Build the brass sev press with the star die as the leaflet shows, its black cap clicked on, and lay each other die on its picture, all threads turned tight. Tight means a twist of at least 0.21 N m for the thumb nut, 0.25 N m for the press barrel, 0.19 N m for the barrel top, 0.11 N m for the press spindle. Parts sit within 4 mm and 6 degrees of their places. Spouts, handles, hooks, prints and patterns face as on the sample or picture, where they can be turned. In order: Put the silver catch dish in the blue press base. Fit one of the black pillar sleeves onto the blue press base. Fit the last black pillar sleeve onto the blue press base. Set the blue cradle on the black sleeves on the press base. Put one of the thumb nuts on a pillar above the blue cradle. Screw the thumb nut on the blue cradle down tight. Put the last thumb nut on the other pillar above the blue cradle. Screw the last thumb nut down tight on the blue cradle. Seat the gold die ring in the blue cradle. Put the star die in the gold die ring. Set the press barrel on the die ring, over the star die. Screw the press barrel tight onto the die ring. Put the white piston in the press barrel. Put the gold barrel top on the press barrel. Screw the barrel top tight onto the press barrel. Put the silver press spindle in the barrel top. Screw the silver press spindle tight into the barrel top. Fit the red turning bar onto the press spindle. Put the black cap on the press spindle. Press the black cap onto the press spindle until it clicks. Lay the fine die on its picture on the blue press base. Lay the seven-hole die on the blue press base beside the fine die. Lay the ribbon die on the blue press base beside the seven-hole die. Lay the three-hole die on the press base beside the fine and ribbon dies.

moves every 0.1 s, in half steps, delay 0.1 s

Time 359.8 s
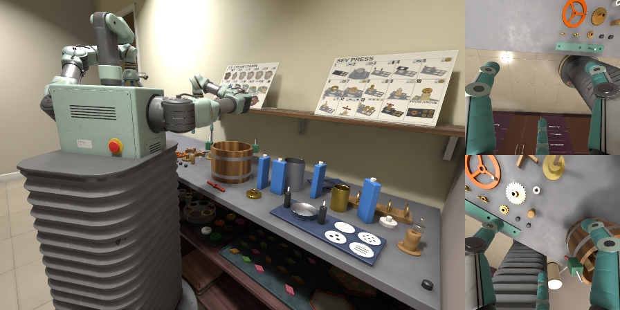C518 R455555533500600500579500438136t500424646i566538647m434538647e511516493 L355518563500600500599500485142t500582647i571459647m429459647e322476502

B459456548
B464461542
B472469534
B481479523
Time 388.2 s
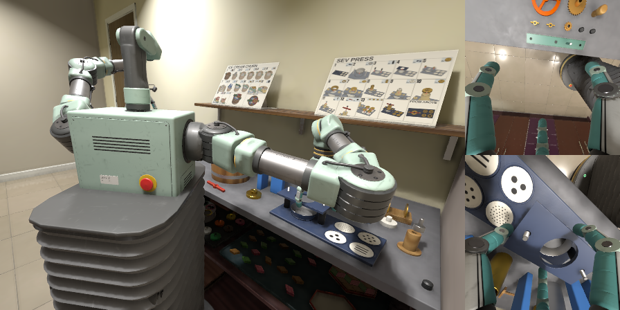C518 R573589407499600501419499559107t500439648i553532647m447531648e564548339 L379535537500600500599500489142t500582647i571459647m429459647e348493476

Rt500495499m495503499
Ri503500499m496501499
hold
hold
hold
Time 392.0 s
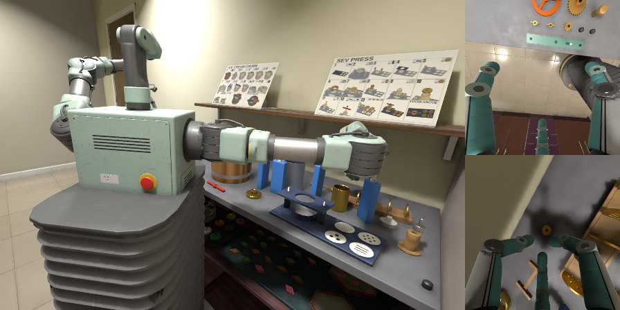C518 R640587455550580534452558434032t500474645i520511645m480511645e579539371 L379535537500600500599500489142t500582647i571459647m429459647e348493476

R519556502480462484500
R506532499488478490500
R502512498
hold
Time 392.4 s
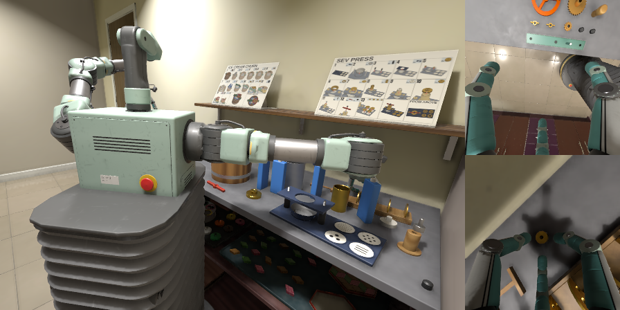C518 R644597455549580535472553420044t500470647i526515647m474515646e580540373 L379535537500600500599500489142t500582647i571459647m429459647e348493476

hold
R498496498500500500500
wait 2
R500500502493500506500
R503504505486500511500
R508510510478500519500
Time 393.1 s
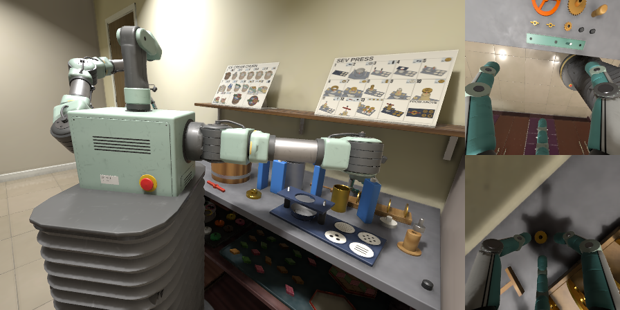C518 R644597455548581534472550418044t500470647i526515647m474515646e580540374 L379535537500600500599500489142t500582647i571459647m429459647e348493476

R511514512475500524500
R513516513469500527500
R511516514470500529500
R509516514469500527500
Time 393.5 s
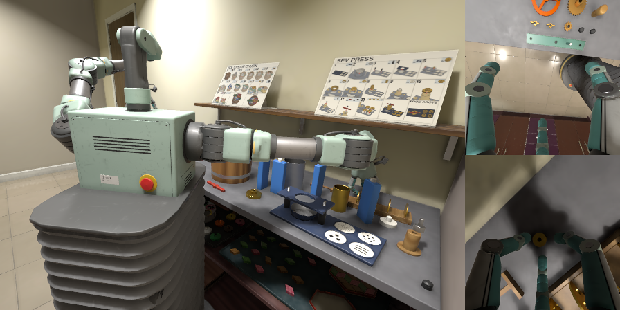C518 R646600457535592520466532412044t500470647i526515647m474515646e582541387 L379535537500600500599500489142t500582647i571459647m429459647e348493476

R509514512473502525500
R508510510478500519500
R506506507485500514500
R500502502492500508500
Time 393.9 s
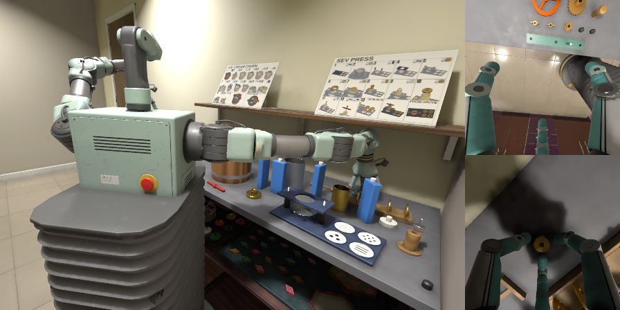C518 R648604459521598505463513408044t500470647i526515647m474515646e582543408 L379535537500600500599500489142t500582647i571459647m429459647e348493476

R498498498
hold
hold
hold
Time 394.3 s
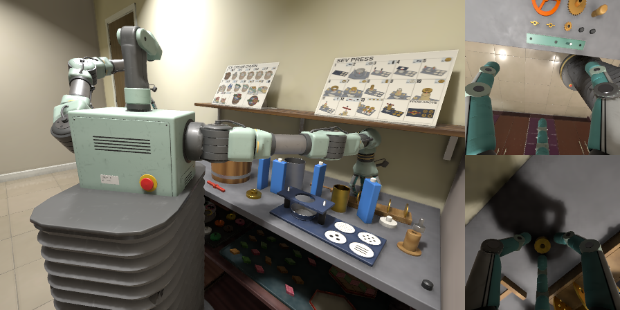C518 R648604460518598503462510408044t500470647i526515647m474515646e580543416 L379535537500600500599500489142t500582647i571459647m429459647e348493476

Rt500505500i496498500m503499501
hold
Rt500506500i495498500m504498500
Rt500506500i495497500m505497500
Rt500505500i495497500m505497500
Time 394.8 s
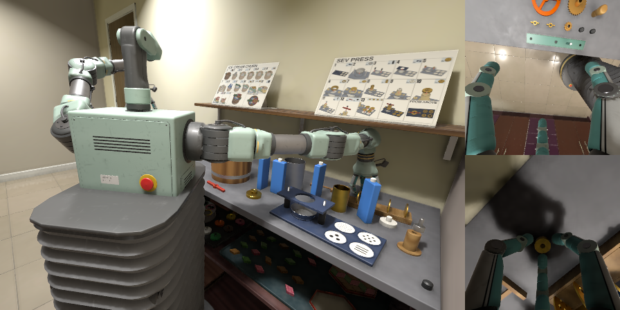C518 R648604460518598503462509408037t500474647i523513647m476514647e580543416 L379535537500600500599500489142t500582647i571459647m429459647e348493476

Rt500505500i495497500m505497500
Rt500505500i495497500m505497500
Rt500501500i499499500m505497500
Rt500503498i496498498m503498498
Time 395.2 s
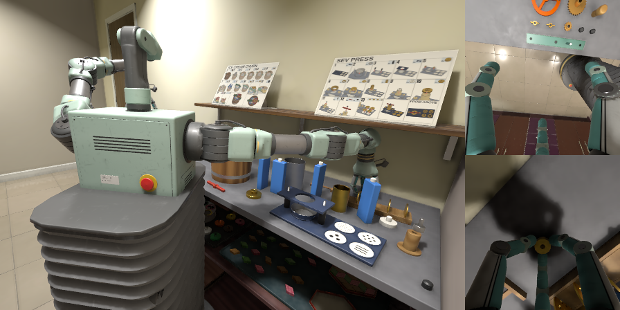C518 R648604460518598503462510408025t500480647i518510647m481511647e580543416 L379535537500600500599500489142t500582647i571459647m429459647e348493476

Rt500508496i490494495m509495495
Rt500512494i485492492m513493492
Rt500509496i489493494m511494494
Rm510494495
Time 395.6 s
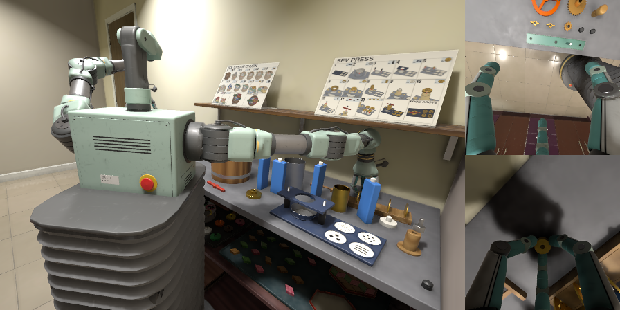C518 R648604460518598503462510408023t500481646i516510647m483510646e580543416 L379535537500600500599500489142t500582647i571459647m429459647e348493476

Rt500508497
hold
hold
R495492495507500492500
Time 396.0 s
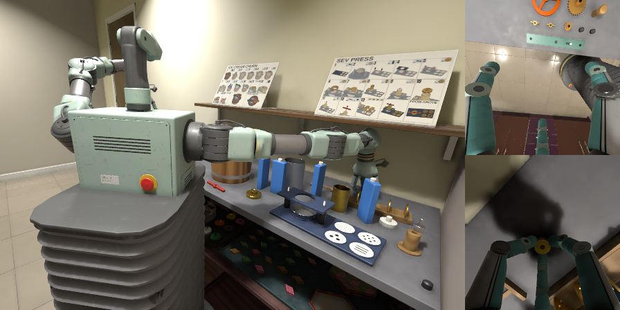C518 R648604460518598503462510408022t500481646i516510646m483509646e580543416 L379535537500600500599500489142t500582647i571459647m429459647e348493476

R492488492513500485500
R491482486521498477500
R489480486525494474500t500509496i490492495m512495495
R489480488528490469500t500511496i488491494m513494494
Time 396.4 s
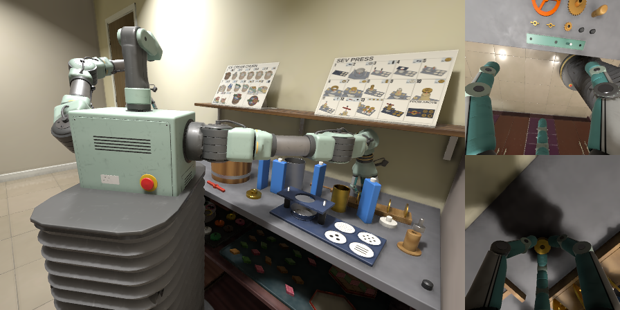C518 R647603459526596508463517409022t500481646i516510646m483509646e582543404 L379535537500600500599500489142t500582647i571459647m429459647e348493476

R489478494528484467500t500512495i487491493m514493493
R483468496523472466500i485491492m515492492
R475452497517458467500
R463436492506444470500
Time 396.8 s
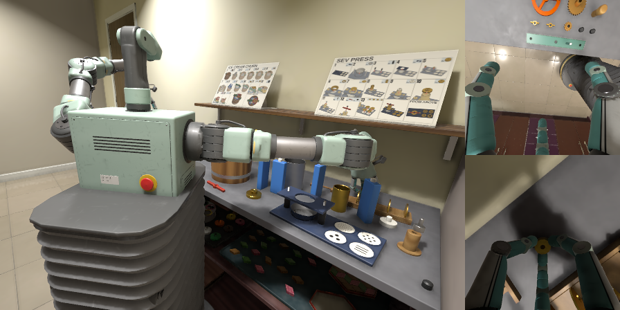C518 R646600458542587526477537410022t500482646i516510646m483510646e582540385 L379535537500600500599500489142t500582647i571459647m429459647e348493476

R452426486496434474500e486488427
R439424475485430479500e483488432
R429428467478428484500e483486440
R422436454473428488500
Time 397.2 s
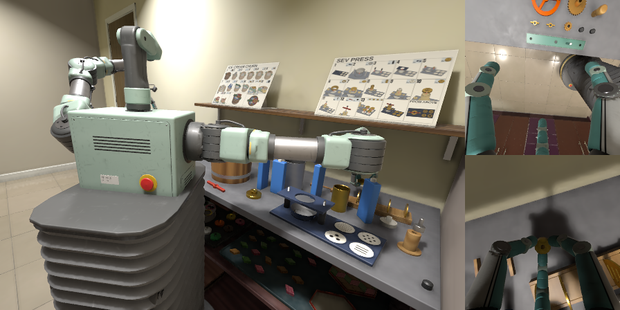C518 R639588457543580541516538409022t500482646i516510646m483510646e579538371 L379535537500600500599500489142t500582647i571459647m429459647e348493476

R418444446470430492500
R418454436467434497500
R415462429466436502500
R415470421466436503500e475466454
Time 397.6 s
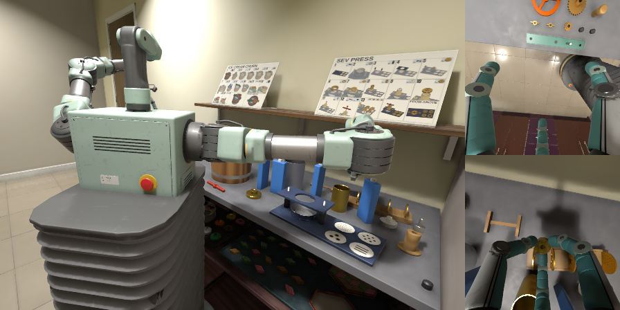C518 R625579449530585542555521419022t500482646i516510646m483510646e576533360 L379535537500600500599500489142t500582647i571459647m429459647e348493476

R411476415468436503500
R413482411470436505500
R413486405470436505500
R414490400473436506500e460458448
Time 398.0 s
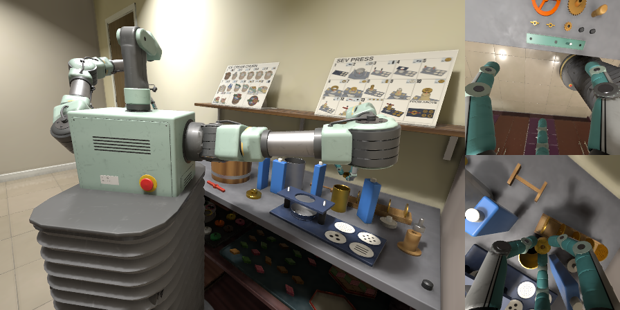C518 R610575435515593534582508443022t500482646i516510646m483510646e571526351 L379535537500600500599500489142t500582647i571459647m429459647e348493476

R414494398475438506500e455460446
R416498398477440505500e451464445
R418500399479442507500e447462446
R423500404481446506500e448466452
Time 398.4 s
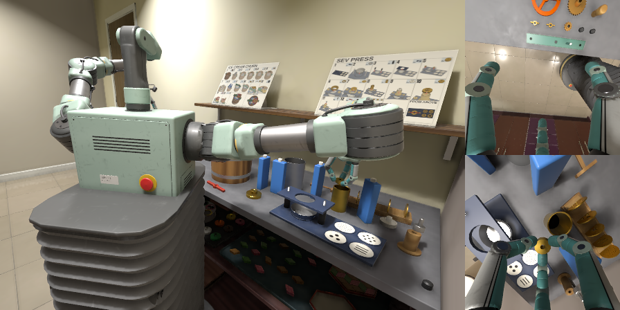C518 R595574417502598522597503476022t500482646i516510646m483510646e562519341 L379535537500600500599500489142t500582647i571459647m429459647e348493476

R431500413485452505500
R443500429489460505500
R457500446493470504500
R475498469
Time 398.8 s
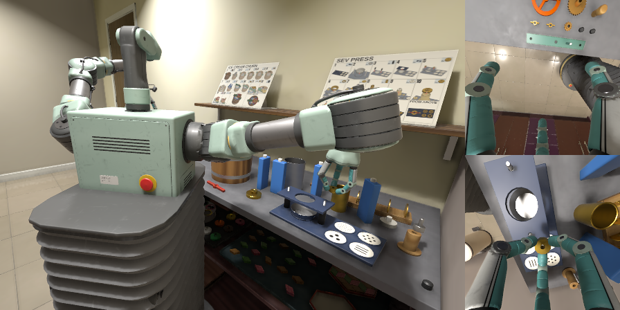C518 R583575402494599512600505505022t500482646i516510646m483510646e553514333 L379535537500600500599500489142t500582647i571459647m429459647e348493476

R488498484
hold
hold
hold
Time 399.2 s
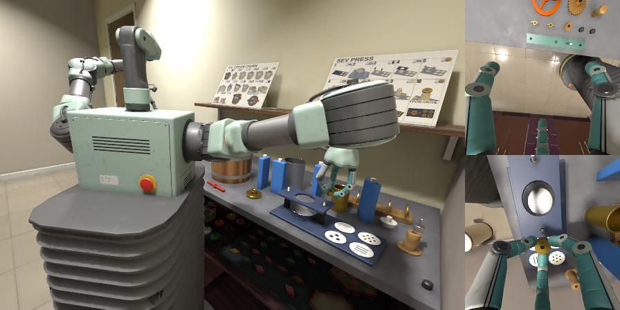C518 R580575398492599510599506512022t500482646i516510646m483510646e550513330 L379535537500600500599500489142t500582647i571459647m429459647e348493476

hold
Ri486490492m514491493
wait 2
R493508506500498502500
R489520513502498502500
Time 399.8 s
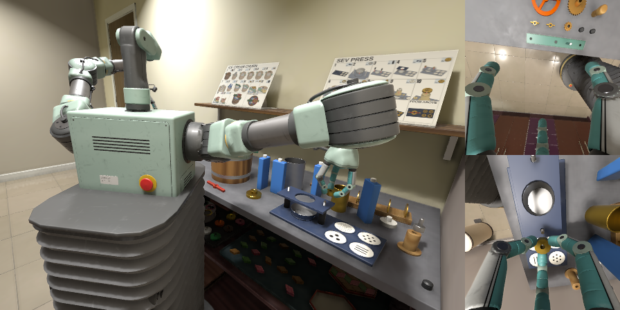C518 R580575398492599510599507512022t500482646i516509646m483510646e550513330 L379535537500600500599500489142t500582647i571459647m429459647e348493476

R487526513
R490524510502500502500
R495518503
R496514501
